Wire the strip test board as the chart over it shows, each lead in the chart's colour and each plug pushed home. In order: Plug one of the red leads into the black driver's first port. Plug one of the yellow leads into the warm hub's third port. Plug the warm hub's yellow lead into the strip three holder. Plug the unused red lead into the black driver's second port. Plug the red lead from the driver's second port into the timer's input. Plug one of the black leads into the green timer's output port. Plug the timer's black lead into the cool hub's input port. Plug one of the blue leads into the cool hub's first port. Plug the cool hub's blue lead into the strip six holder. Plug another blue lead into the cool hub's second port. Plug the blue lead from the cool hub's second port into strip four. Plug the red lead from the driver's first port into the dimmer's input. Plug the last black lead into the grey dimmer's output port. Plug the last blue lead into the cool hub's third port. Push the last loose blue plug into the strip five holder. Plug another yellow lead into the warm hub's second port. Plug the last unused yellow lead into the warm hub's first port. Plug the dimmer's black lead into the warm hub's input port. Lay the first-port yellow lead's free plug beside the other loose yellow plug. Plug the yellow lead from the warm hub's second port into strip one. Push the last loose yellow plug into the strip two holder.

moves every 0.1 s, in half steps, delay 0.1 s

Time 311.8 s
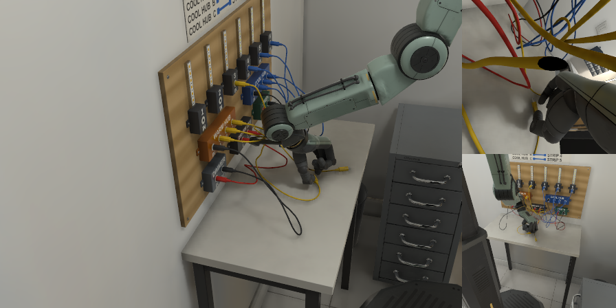C532 R547692520522597488558497581007t522537629i524575630m508552589r487548580e596597494

R517470488530500539500
R521480486531500545500
R521496486529498549500
R517512488525496546500
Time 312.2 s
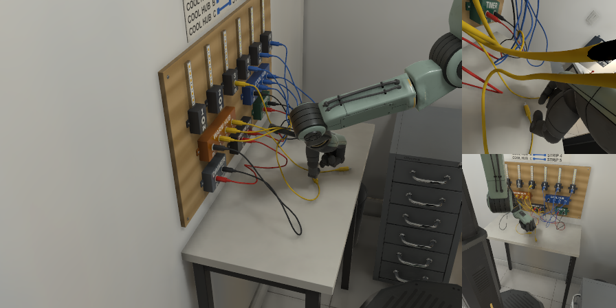C532 R549686518495599510560495580007t522537629i524575630m508552589r487548580e617601492

R509520493518496536500
R504518498511498525500
R500510500
hold
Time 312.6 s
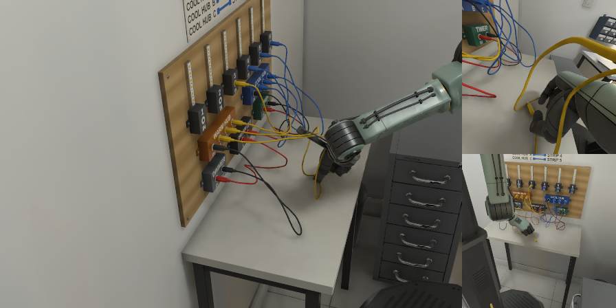C532 R550688517468592524559499581007t522537629i524575630m508552589r487548580e629601493

hold
R502500500
hold
hold
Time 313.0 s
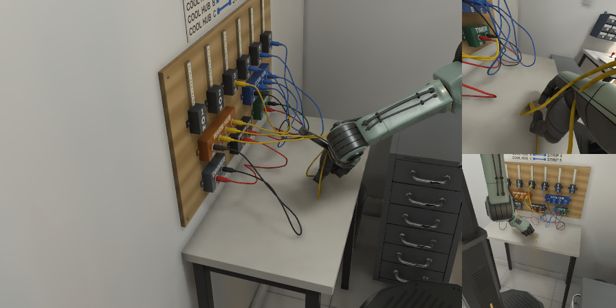C532 R550689517467592524559500581007t522537629i524575630m508552589r487548580e630601494

hold
hold
R498502500502530504500
R494504503505560506500
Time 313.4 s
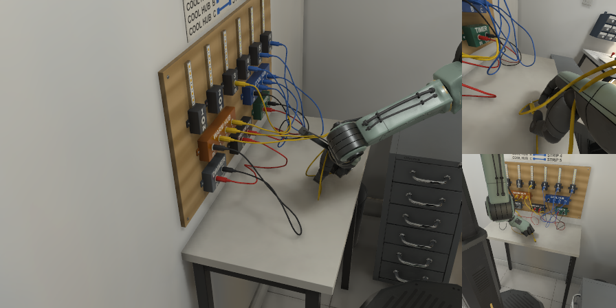C532 R550689517468592524559500581007t522537629i524575630m508552589r487548580e630601494

R488504505505568506500
R490502505502544502500
hold
hold
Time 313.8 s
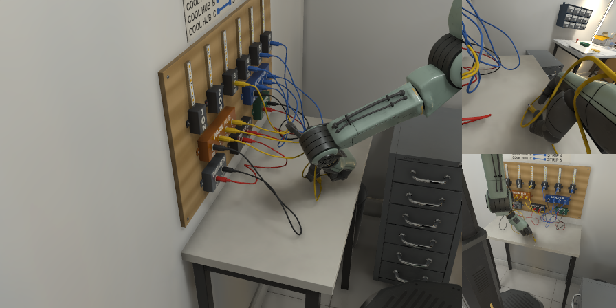C532 R549690518476589537585501553007t522537629i524575630m508552589r487548580e614601491

hold
hold
hold
R503500492496500496500
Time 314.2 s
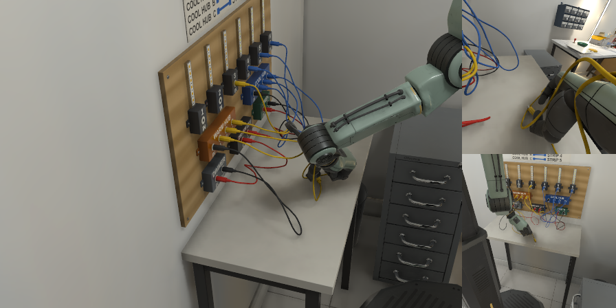C532 R550689519477590538586501551007t522537629i524575630m508552589r487548580e613601490

R513500485489498493500
R516500480487496491500
R516498478485494491500
R514498475483492490500
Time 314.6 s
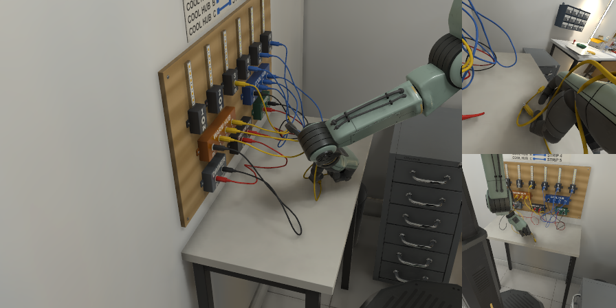C532 R552690515481593532585500552007t522537629i524575630m508552589r487548580e615601491

R514500475483490488500
R518500474481490486500
R519500472481488486500
R519500472480486484500
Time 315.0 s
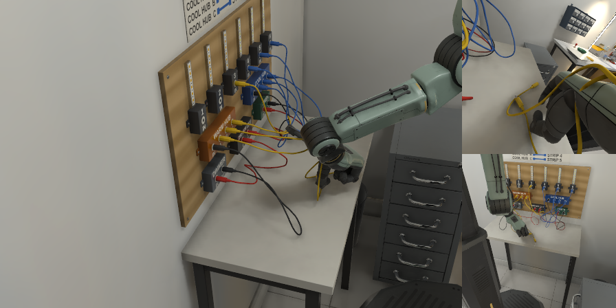C532 R556690509488598518582500558007t522537629i524575630m508552589r487548580e618601491

R522500474480484482500
R520500474478482482500
R520502474478480480500
R520504478480476480500
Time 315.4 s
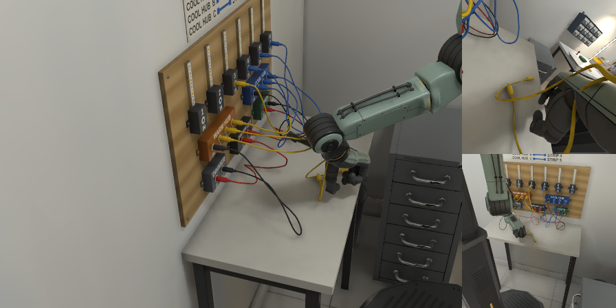C532 R561690502499600502574500567007t522537629i524575630m508552589r487548580e620601492

R518504482482472480500
R515502484484470479500
R511500487486470481500
R505498487490468483500
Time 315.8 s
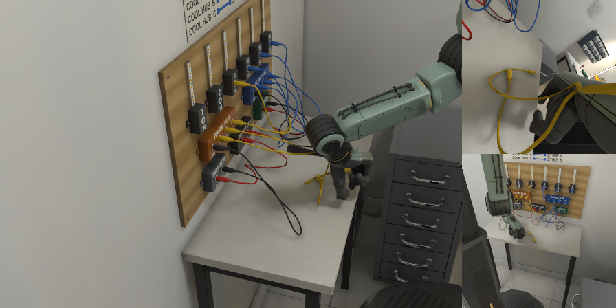C532 R565690497516598489558499581007t522537629i524575630m508552589r487548580e620601491

R501496486492466483500
R495494488492466483500
R491494491492466485500
R487494493495464486500
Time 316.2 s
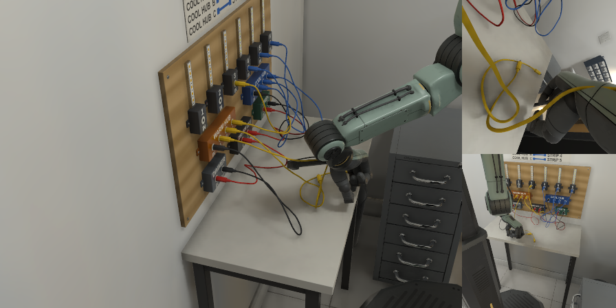C532 R566689494532594489536499593007t522537629i524575630m508552589r487548580e618601491

R486494497497464486500
R484494502499464488500
R484494504499462488500
R482492506501464490500
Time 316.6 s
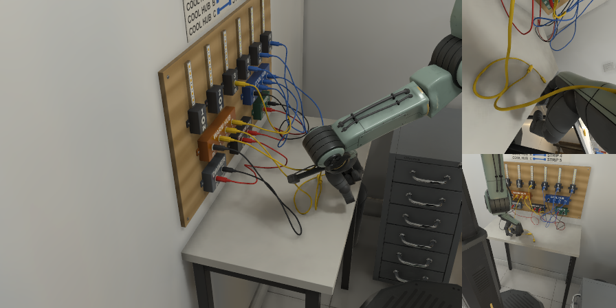C532 R564688494544590497508500600007t522537629i524575630m508552589r487548580e615601489

R479492506501466490500
R478494504501466492500
R478496504501468494500
R478496504501472494500
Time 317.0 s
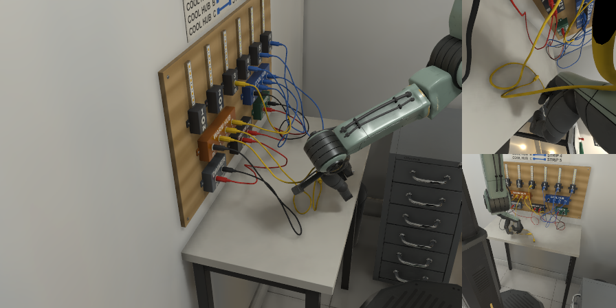C532 R559686496551586510481500598007t522537629i524575630m508552589r487548580e614601488

R480496504502476496500
R488498501502486498500
hold
hold
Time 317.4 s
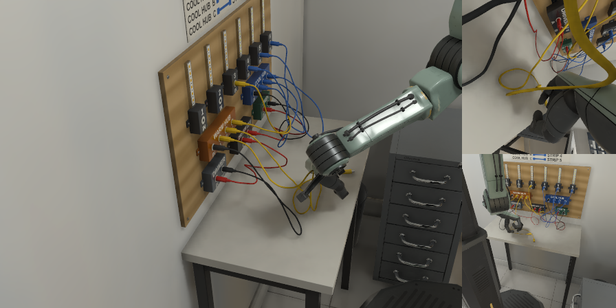C532 R556685497551584520464500593007t522537629i524575630m508552589r487548580e614600488

hold
hold
hold
hold
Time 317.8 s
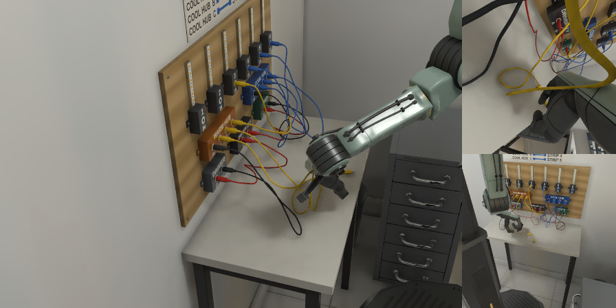C532 R556685497551584520464499593007t522537629i524575630m508552589r487548580e614600488

hold
hold
hold
hold
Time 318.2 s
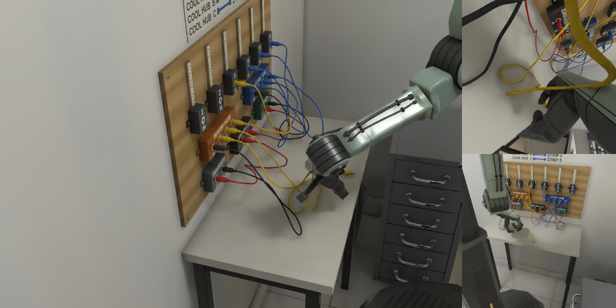C532 R556685497551584520464499593007t522537629i524575630m508552589r487548580e614600488

hold
R499490494498500504500
R499480488497500508500
R499476486495502511500
R496476484493504515500
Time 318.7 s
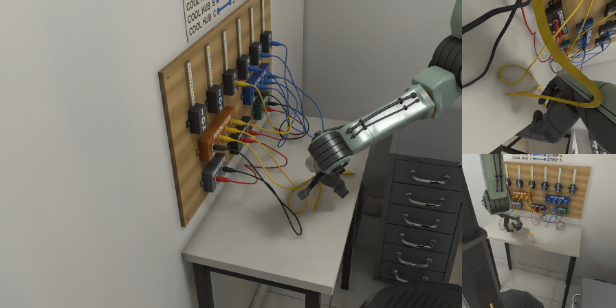C532 R555683496548585519464499593007t522537629i524575630m508552589r487548580e616601488

R494476482494506517500
R490476483494508519500
R486478483494510521500
R484482483492514523500
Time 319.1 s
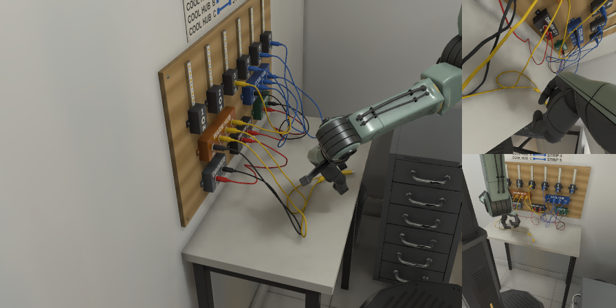C532 R553678492538592513468500595007t522537629i524575630m508552589r487548580e621601490

R482486486493522529500
R483486494493530533500
R484486506496544537500
R488486517498554540500
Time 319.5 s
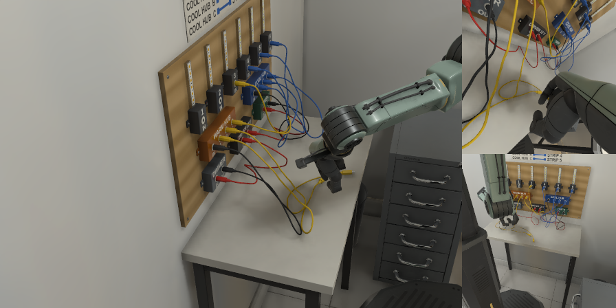C532 R549675488518598504484499599007t522537629i524575630m508552589r487548580e624601492

R491488531504558540500
R498492540508560535500
R507502548509558531500
R514512555513554529500
